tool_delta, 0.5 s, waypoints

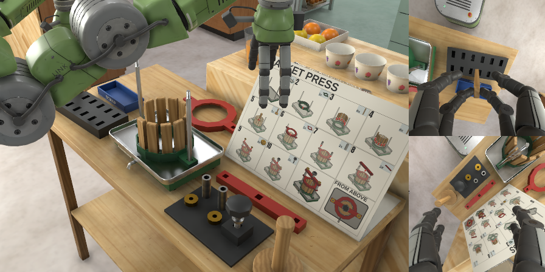R 122 384 722, 0 100 0, -4 0 100, 126, tips 18 -74 147, 18 74 147, -18 74 147, -18 -74 147. L -365 525 1115, 0 100 1, -84 -1 55, 53, tips 18 34 147, 18 -34 147, -18 -11 148, -18 11 148. Base. Camera 728, 0 58 81, 100 -1 0

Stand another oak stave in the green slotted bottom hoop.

R500499499500500500500m500500500 L551374499500501460501i500499500m500518492r500482492 B500500500
